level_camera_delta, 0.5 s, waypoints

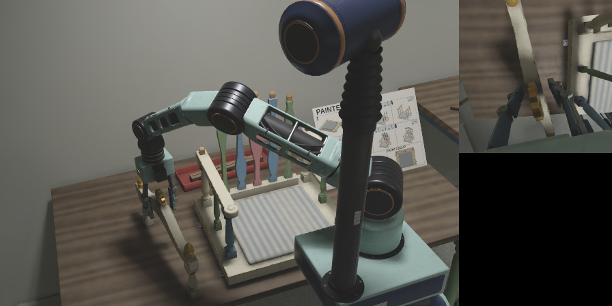R -253 1022 1239, 1 100 0, 88 -1 48, 60. Base. Camera 1169, -3 56 83, 100 5 0

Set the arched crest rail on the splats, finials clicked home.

R500499500501499501448 B500500500
